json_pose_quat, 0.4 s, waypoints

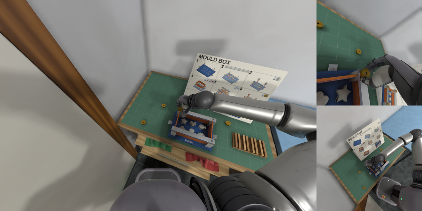R 451 -128 865, -1 -1 -100, 92 40 -2, 18, tips 11 24 104, 19 55 105, 5 53 105, -9 36 47. Base. Head 0 54. Camera 123 -2 1353, 58 0 -81, 0 -100 0
{"arm": {"position": [0.451, -0.128, 0.865], "rotation": [0.004, -0.547, -0.837, 0.008], "gripper": 0.018, "thumb": [0.011, 0.024, 0.104], "index": [0.019, 0.055, 0.105], "middle": [0.005, 0.053, 0.105], "ring": [-0.009, 0.036, 0.047]}, "base": [0.000, 0.000, 0.000], "head": [-0.001, 0.949]}

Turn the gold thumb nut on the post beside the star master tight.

{"arm": {"position": [0.451, -0.127, 0.865], "rotation": [0.001, -0.871, -0.492, 0.002], "gripper": 0.003, "thumb": [0.017, 0.059, 0.087], "index": [0.017, 0.036, 0.098], "middle": [0.004, 0.037, 0.096]}}
